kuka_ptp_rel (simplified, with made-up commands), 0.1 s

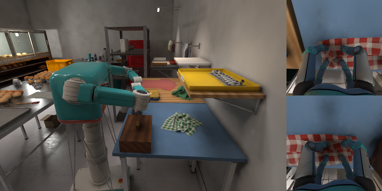R joints 79 12 -79 95 -104 86 58, 338 47 18, 0 -1 -100, -77 -63 1, 43, tips 0 -28 123, 30 0 123, 0 28 123, -29 0 123. L joints 56 57 -65 125 -108 89 26, 352 217 18, -1 0 -100, 63 -78 -1, 44, tips 0 29 123, 28 0 123, 0 -29 123, -28 0 123. Torso joints 405. Base. Camera 317 -936 567, 7 92 -38, 100 -8 -2

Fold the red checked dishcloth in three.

R: GRIP(40.4)
R: SET_thumb({thumb_x 0.0, thumb_y 1.5, thumb_z -0.4})
R: SET_index({index_x -4.0, index_y 0.0, index_z -0.6})
R: SET_middle({middle_x 0.0, middle_y -2.2, middle_z -0.6})
R: SET_ring({ring_x 2.2, ring_y 0.0, ring_z -0.4})
L: GRIP(42.1)
L: SET_middle({middle_x 0.0, middle_y 1.1, middle_z -0.3})
